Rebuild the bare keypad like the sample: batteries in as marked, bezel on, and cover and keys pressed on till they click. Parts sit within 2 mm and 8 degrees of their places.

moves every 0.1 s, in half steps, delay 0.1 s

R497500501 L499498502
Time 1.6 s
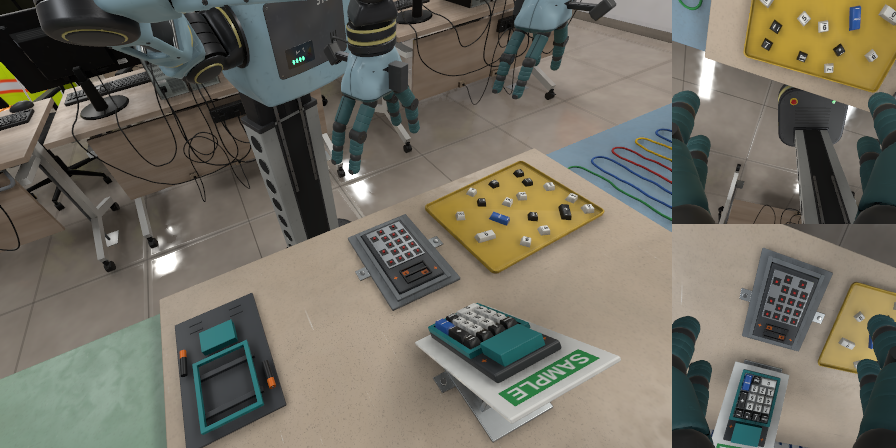C545 R506573363500600500575500566112t519434631i519566631m481566631r481434631e430514359 L578575406500600500425500434112t519566631i519434631m481434631r481566631e580531482

hold
hold
R499498502
hold
hold
hold
L497500501
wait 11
B502501495
B507504481
B513508464
B519512448
B523514438
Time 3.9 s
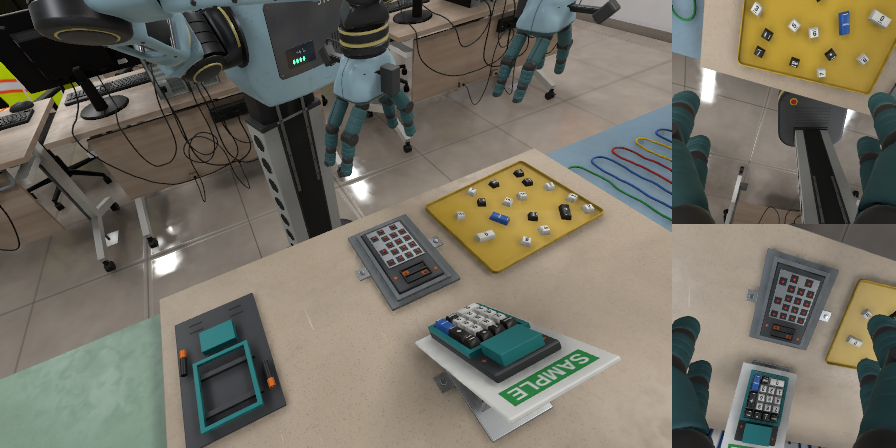C545 R502573359500600500580500561112t519434631i519566631m481566631r481434631e425514360 L577575396500600500421500439112t519566631i519434631m481434631r481566631e586531468

B524515434
L497498503 B523514436
B520512444
B515509458
B509505475
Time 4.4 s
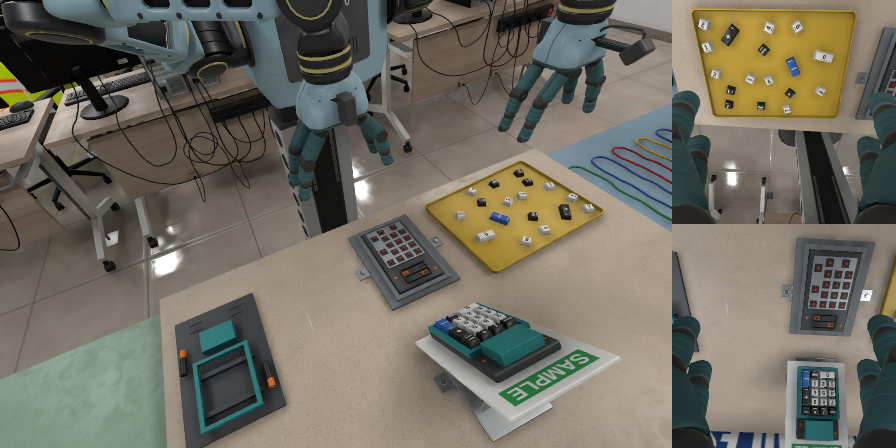C545 R490573347500600500591500542112t519434631i519566631m481566631r481434631e414514366 L571575367500600500409500458112t519566631i519434631m481434631r481566631e595531438

hold
hold
hold
hold
hold
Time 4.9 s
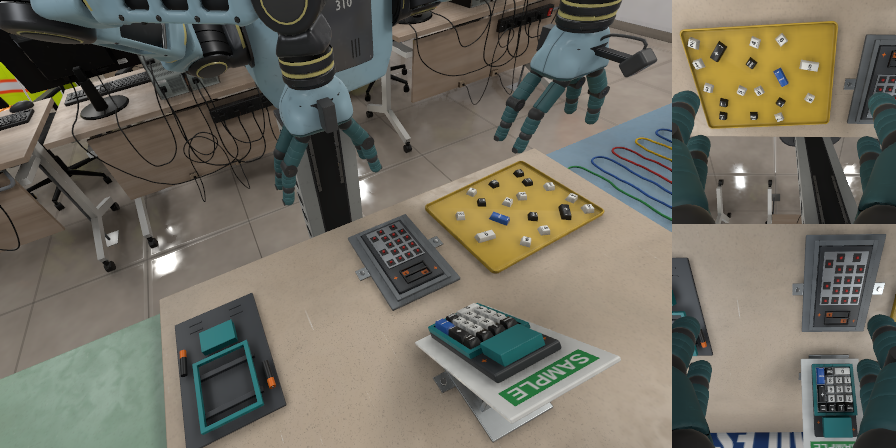C545 R488573346500600500592500539112t519434631i519566631m481566631r481434631e414514366 L569575364500600500408500461112t519566631i519434631m481434631r481566631e595531435

E501500
E516499
E540499
E563498
E569498
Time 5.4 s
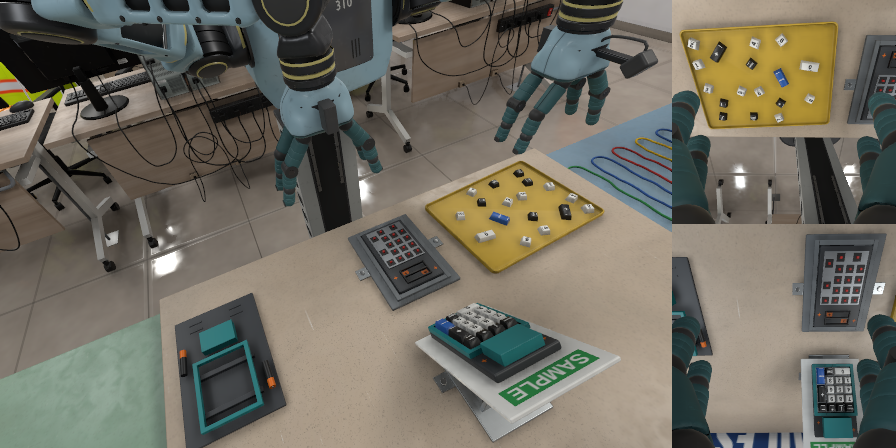C545 R488573346500600500592500539112t519434631i519566631m481566631r481434631e414514366 L569575364500600500408500461112t519566631i519434631m481434631r481566631e595531435

E553498
hold
hold
hold
hold
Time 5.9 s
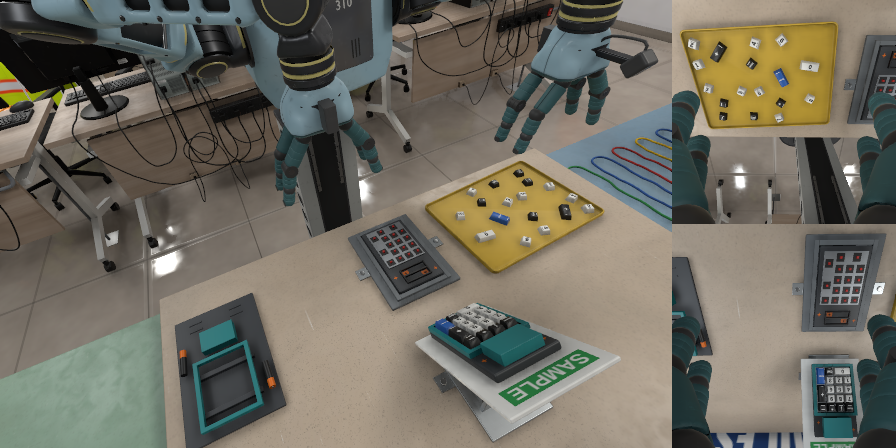C545 R488573346500600500592500539112t519434631i519566631m481566631r481434631e414514366 L569575364500600500408500461112t519566631i519434631m481434631r481566631e595531435

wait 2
R494500500500498500500t500503500i500497500m500497500r500503500 L500502504500496500500t500497500i500504500m500504500r500496500
R486504496500494500500t500512500i500488500m500488500r500512500 L503508508498488499500t500488500i500512500m500512500r500488500
R466514488502482501500 L512524514494468498500t500488500i500512500m500512500r500488500
R445526477502468501500t500511500i500489500m500489500r500511500 L519542521493446495500t500489500i500511500m500511500r500489500
R418540463504452502500t500511499i500490499m500490499r500510499 L526564531490422492500t500489500i500511500m500511500r500489500
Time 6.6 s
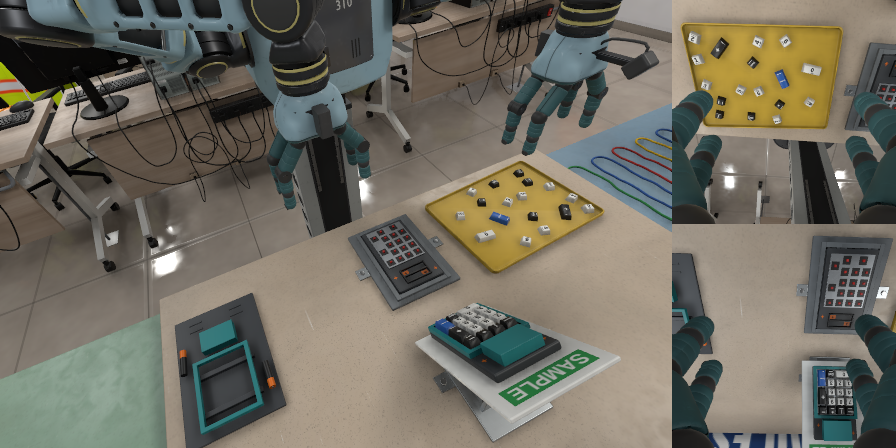C545 R483575344500600501588500547092t519446631i519554632m481554632r481446632e410516366 L571579365501600498415500447092t519554631i519446631m481446631r481554631e597532438

R399548451503442503500t500511497i500489499m500489499r500511499 L531580541489402489500t500489497i500511498m500511498r500489498
R387554444505436504500t500511491i500489494m500489494r500511494 L533588546490392487500t500489492i500511494m500511494r500489494
R381558442504432506500t500513486i500487487m500487487r500513487 L531588550493390486500t500485485i500512487m500512487r500488487
R381558442504430506500t500506491i500494491m500494491r500506491e444544515 L526578546495402487500t500485484i500516483m500516483r500484483e511518520
R380558439501430507500t500506493i500495492m500495492r500505492e452538517 L521566539496416488500t500488487i500514485m500514485r500486485e505512509
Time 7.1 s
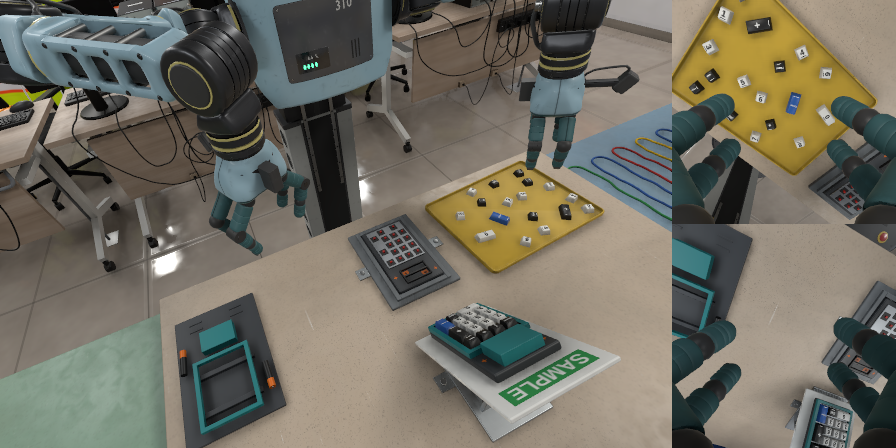C545 R460587332497600504557499582057t519465619i519538622m481538622r481462622e395527368 L578597374513599497474500403052t519532618i519464621m481464621r481536621e602538446

R383558438501430507500t500503496i500495493m500495493r500505493 L514544528499442491500t500492491i500510489m500510489r500489489
R383558438501430509500t500505498i500491498m500491498r500509498 L508526516500466496500t500492495i500508493m500508493r500492493
R384560436499430508500t500501498i500496496m500496496r500504496 L503512508499484497500t500491498i500508496m500508496r500492496
R386558437499430508500t500507497i500491497m500491497r500509497 Lt500496499i500509498m500509498r500491498
R387558438497430507500t500499500i500502500m500502500r500498500 Lt500495500i500506499m500506499r500494499
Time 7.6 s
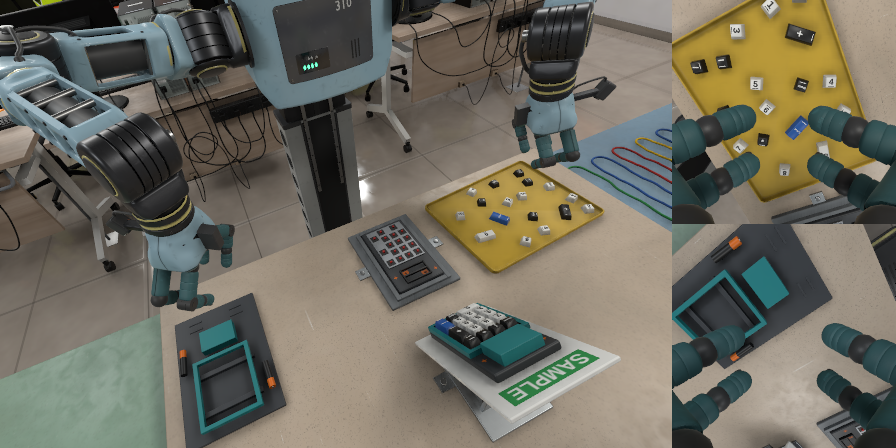C545 R436600318491600502509499600045t519469615i519530616m481530616r481470616e387536371 L580603378518598500502500400025t519519609i519479609m481479609r481521609e603539447

R393556440497432507500i500502499m500502499r500498499 Lt500499499i500501499m500501499r500499499
R405548447497440507500 Lt500495498i500505497m500505497r500495497
R423538455498452506500t500499500 Lt500499500i500501500m500501500r500499500
R448526469496468505500 Lt500497498i500506497m500506497r500494497
R470514483497480503500 Lt500494496i500510494m500510494r500490494
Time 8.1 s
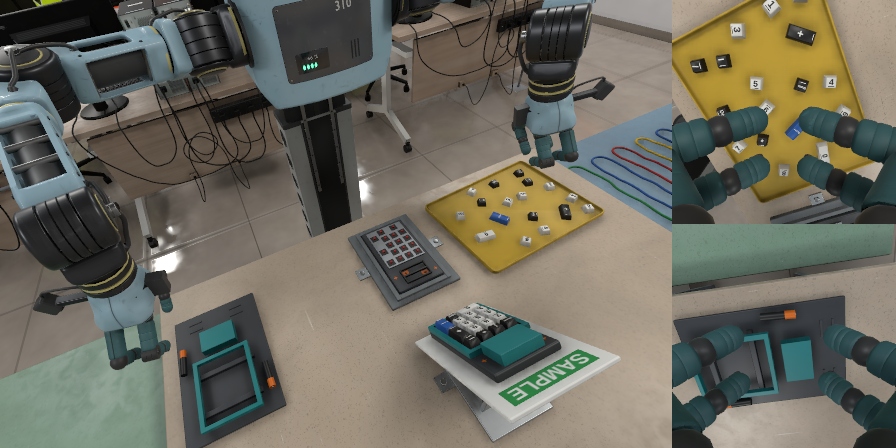C545 R417610307488599497469499595048t519468616i519532616m481532616r481468616e384540373 L580603378518598500502500400016t519516608i519483608m481483608r481516608e603539447

R488504493 Lt500501501i500500501m500500501r500500501
hold
Lt500504503
hold
hold
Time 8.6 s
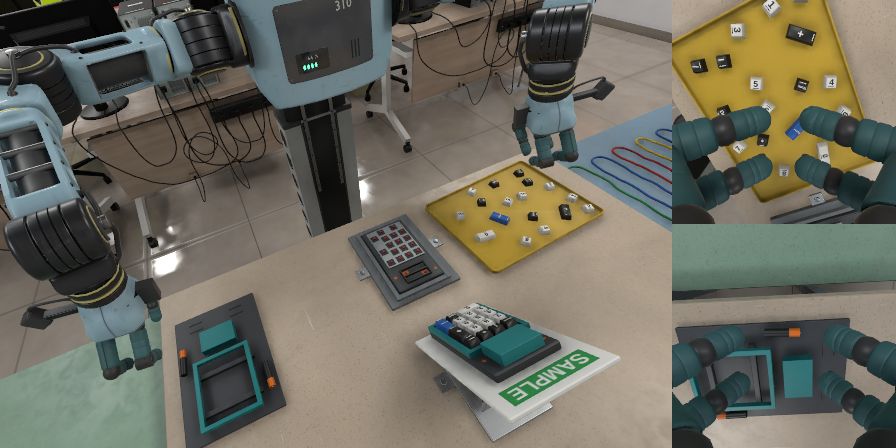C545 R415610305487599496465500594048t519468615i519532615m481532615r481468615e384541373 L580603378518598500502500400017t519517609i519484609m481484609r481516609e603539447

hold
hold
R500496504 L500498504
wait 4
R499502502
R499508502
R499524502
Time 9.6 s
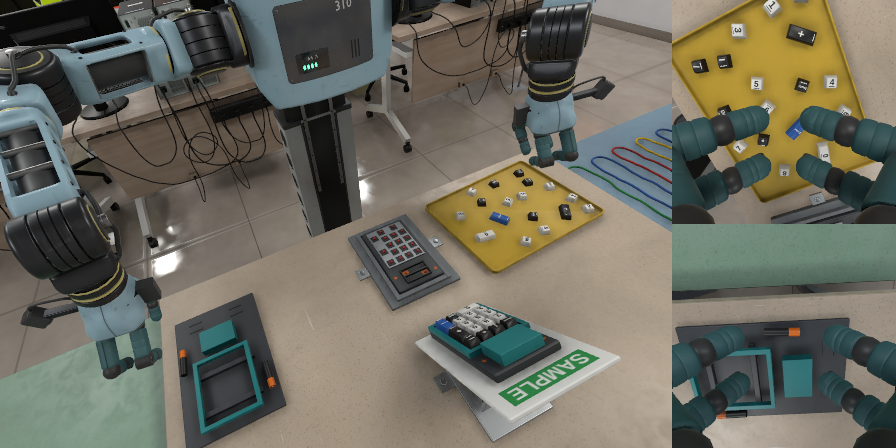C545 R415611306487599496465500594048t519468615i519532615m481532615r481468615e383541373 L580603378518598500502500400017t519517609i519484609m481484609r481516609e603539447

R500542500e506522492
R498560499e509524489
R498570499
R498572499
R497568501
